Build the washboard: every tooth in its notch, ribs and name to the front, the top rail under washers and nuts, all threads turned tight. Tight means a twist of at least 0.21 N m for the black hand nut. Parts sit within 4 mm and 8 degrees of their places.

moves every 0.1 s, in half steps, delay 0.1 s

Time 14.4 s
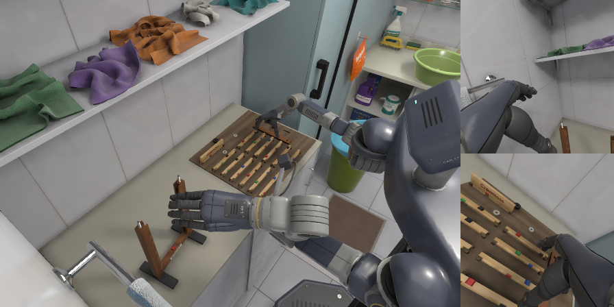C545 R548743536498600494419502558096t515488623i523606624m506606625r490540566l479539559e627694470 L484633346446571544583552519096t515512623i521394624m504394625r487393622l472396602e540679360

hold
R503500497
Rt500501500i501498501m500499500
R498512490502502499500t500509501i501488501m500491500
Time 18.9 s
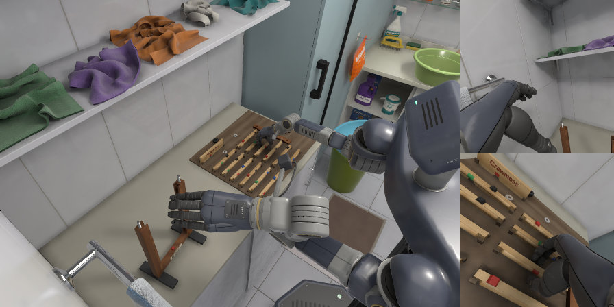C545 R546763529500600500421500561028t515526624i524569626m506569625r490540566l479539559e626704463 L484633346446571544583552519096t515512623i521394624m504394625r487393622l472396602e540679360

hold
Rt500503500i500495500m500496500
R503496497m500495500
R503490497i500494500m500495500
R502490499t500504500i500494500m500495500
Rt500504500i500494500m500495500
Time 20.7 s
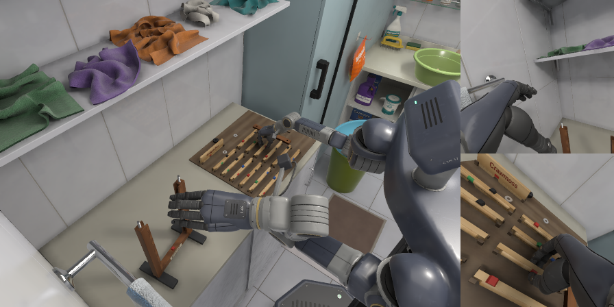C545 R546761529500600500421500561010t515532624i524557626m506558625r490540561l479540555e627703464 L484633346446571544583552519096t515512623i521394624m504394625r487393622l472396602e540679360

R476438475
R457428458498498501500r500501498l500501498e496476518
R445428448498496501500
R440434441498496501500
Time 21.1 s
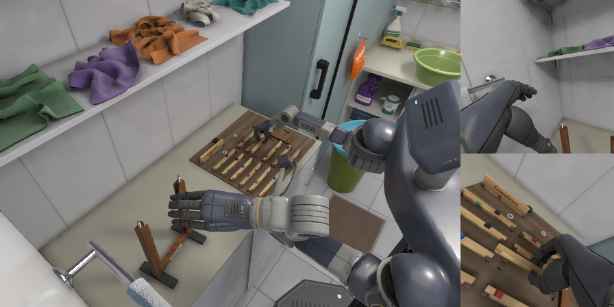C545 R539747522500600500420500560010t515532624i524557626m506558625r490540558l479540553e627700466 L484633346446571544583552519096t515512623i521394624m504394625r487393622l472396602e540679360

R438438440r499501498l500501499
R438436440498498501500
R438436440499496503500e463472526
R439436439499496503500r500502499
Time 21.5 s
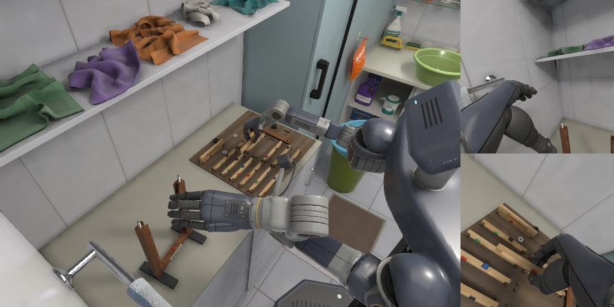C545 R525733509499600499419500559010t515532624i524557626m506558625r490541556l478541551e621696470 L484633346446571544583552519096t515512623i521394624m504394625r487393622l472396602e540679360

R441436437498496501500
R441436437498496501500
R442438436498496501500
R446436433498496501500e442464517
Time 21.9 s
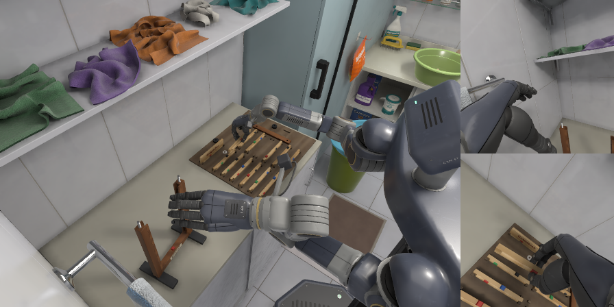C545 R511719496498600498417500556010t515532624i524557626m506558625r490543556l478542551e611690475 L484633346446571544583552519096t515512623i521394624m504394625r487393622l472396602e540679360

R447436430e442460515
R449436429499498503500e438462510
R452438428499496503500e436464506
R454438425498496501500e435462503
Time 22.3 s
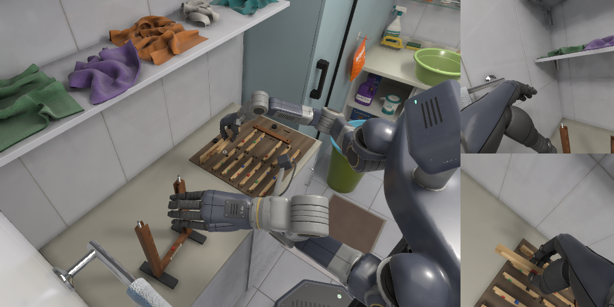C545 R499706481497600496416500555010t515532624i524557626m506558625r490543556l478542551e598682478 L484633346446571544583552519096t515512623i521394624m504394625r487393622l472396602e540679360

R457438424498496501500e433460497
R459436423498496501500e433460492
R460438421498496501500e431460487
R462440418e432458482
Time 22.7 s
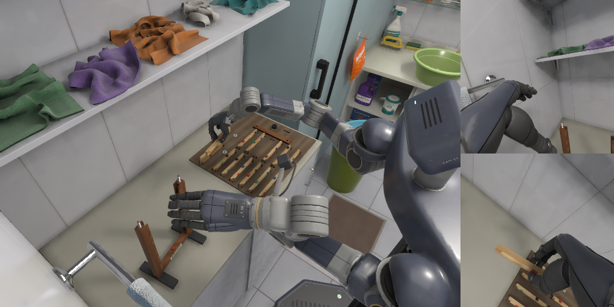C545 R490694467497600495415500552010t515532624i524557626m506558625r490543556l478542551e584673478 L484633346446571544583552519096t515512623i521394624m504394625r487393622l472396602e540679360

R464440419499498503500e435454479
R464438419499496503500
R463440418498496501500
R465444415498496501500
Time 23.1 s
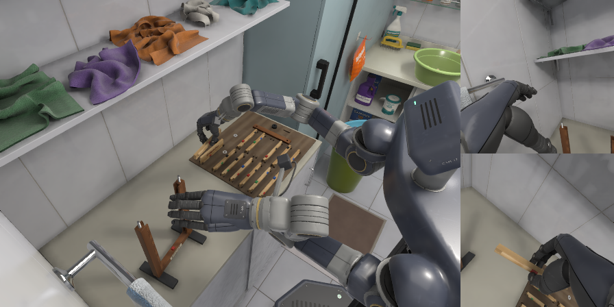C545 R481679447496600494413500550010t515532624i524557626m506558625r490543556l478542551e569663473 L484633346446571544583552519096t515512623i521394624m504394625r487393622l472396602e540679360

R462450414
R459458411499498503500e436460447
R456470408e438464440
R455480406e439470433
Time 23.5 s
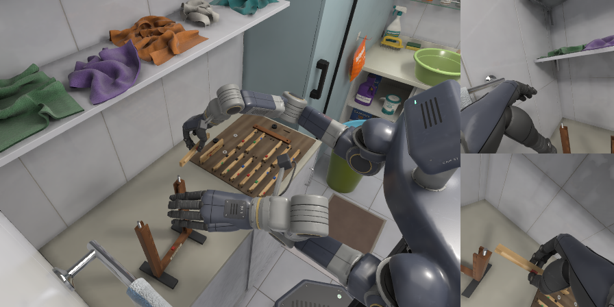C545 R471669428496600493412500548010t515532624i524557626m506558625r490543556l478542551e555654463 L484633346446571544583552519096t515512623i521394624m504394625r487393622l472396602e540679360

R452488405e441480426
R450494405e445484420
R452500405e449484414
R453500406e458482413
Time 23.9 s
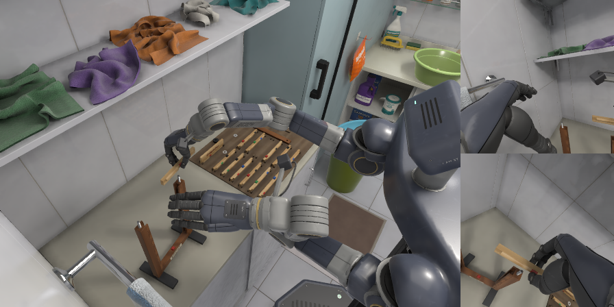C545 R462668410496600493412500548010t515532624i524557626m506558625r490543556l478542551e542649447 L484633346446571544583552519096t515512623i521394624m504394625r487393622l472396602e540679360

R454500410m500496499
R459506417
R472520440
R484528468
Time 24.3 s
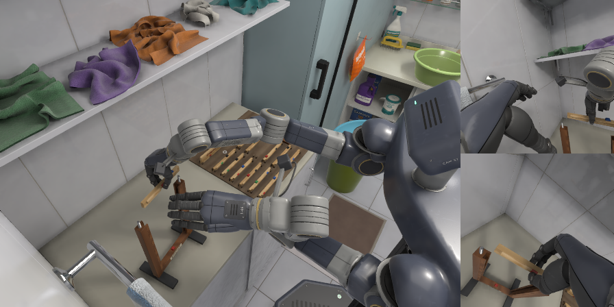C545 R450669388496600493412500548010t515532624i524557626m507558626r490543556l478542551e534646428 L484633345446571544583552519096t515512623i521394624m504394625r487393622l472396602e540679360

R494520489
R501506497
hold
hold
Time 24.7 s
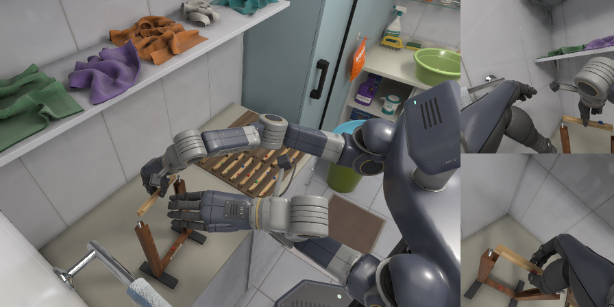C545 R448673386495600493412499548010t515532624i524557626m507558626r490543556l478542551e533648423 L484633346446571544583552519096t515512623i521394624m504394625r487393622l472396602e540679360

hold
hold
R504512501501504502500
R505526502502506506500
R505530502
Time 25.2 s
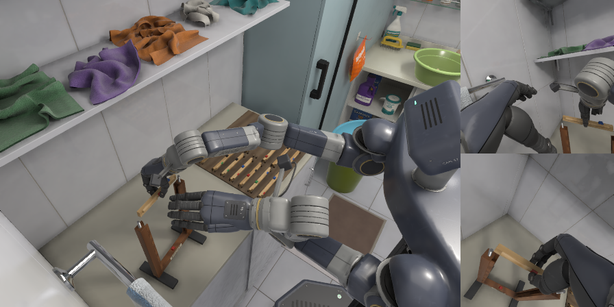C545 R449674385495600493413499549010t515532624i524557626m507558626r490543556l478542551e533648424 L484633345446571544583552519096t515512623i521394624m504394625r487393622l472396602e540679360

R504526501501502502500
R503520501
R502516499
R504512501
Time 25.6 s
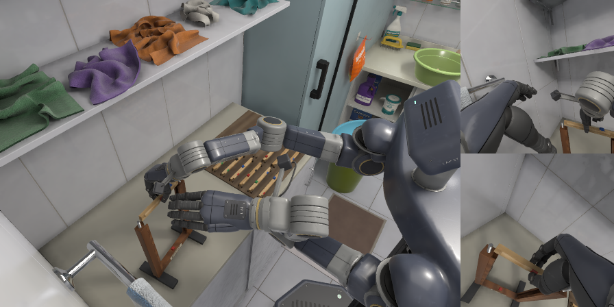C545 R449679386492600494414496551010t515532624i524557626m507558626r490543556l478542551e533652426 L484633345446571544583552519096t515512623i521394624m504394625r487393622l472396602e540679360

R505508502
hold
hold
hold
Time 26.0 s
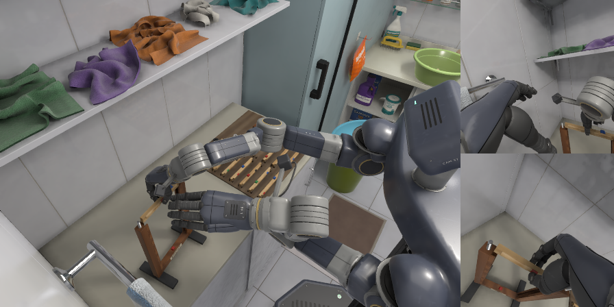C545 R449682387492600494414497551010t515532624i524557626m507558626r490543556l478542551e533654427 L484633345446571544583552519096t515512623i521394624m504394625r487393622l472396602e540679360

R501502497502500499500m499495497
R501506497505500496500
R501508497507500495500
R501510497508500497500e497494486
R503518497508500497500e498498488
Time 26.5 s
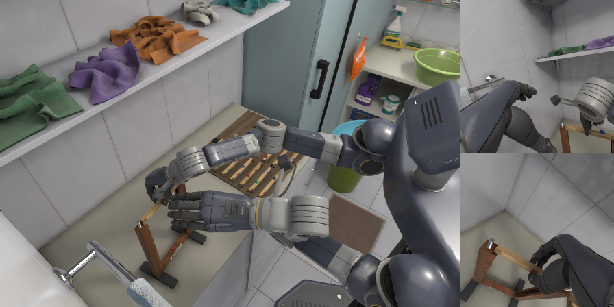C545 R449683386494600496414497551010t515532624i524557626m506558625r490543556l478542551e532654425 L484633345446571544583552519096t515512623i521394624m504394625r487393622l472396602e540679360

R503528497507500495500
R501550497
R502570499
R503588501
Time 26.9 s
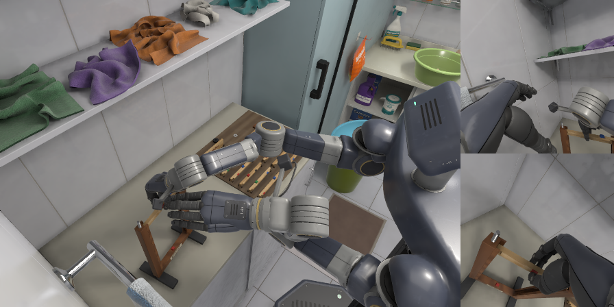C545 R449691386497600502414497551010t515532624i524557626m506558625r490543556l478542551e532656423 L484633345446571544583552519096t515512623i521394624m504394625r487393622l472396602e540679360

R503596501e504548505
R503600501e505546502
R504600499e506546498
R504600499
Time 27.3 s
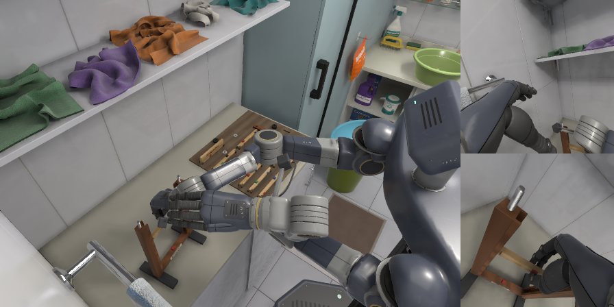C545 R449711386497600501414497551010t515532624i524557626m506558625r490543556l478542551e533666424 L484633345446571544583552519096t515512623i521394624m504394625r487393622l472396602e540679360

R502598499
R502598499
R502598499
R504592499e507536478
